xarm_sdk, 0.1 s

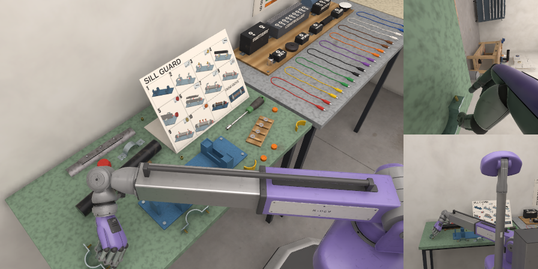R 567 582 44, -1 67 -74, -100 -1 0, 23, tips 15 18 122, 15 77 123, 6 36 87, -9 31 78, -18 32 71. Base. Camera 147 633 929, 45 -48 -75, -75 -66 -2
arm.set_servo_cartesian([566.7, 581.7, 43.5, 179.9, 41.9, -89.7])
arm.set_gripper_position(212)
arm.move_thumb(14.8, 18.1, 122.1)
arm.move_index(15.3, 76.6, 123.1)
arm.move_middle(6.3, 36.1, 86.9)
arm.move_ring(-8.6, 31.2, 78.4)
arm.move_little(-18.4, 32.1, 70.6)
base.move(0.0, 0.0, 0.0)

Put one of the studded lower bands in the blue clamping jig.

arm.set_servo_cartesian([567.3, 588.5, 24.7, 180.0, 41.9, -89.7])
arm.set_gripper_position(215)
arm.move_thumb(15.2, 18.6, 122.0)
arm.move_index(15.2, 76.3, 123.0)
arm.move_middle(5.5, 36.4, 86.8)
arm.move_ring(-8.7, 30.8, 78.0)
arm.move_little(-17.7, 32.2, 70.8)
base.move(0.0, -0.1, 0.0)
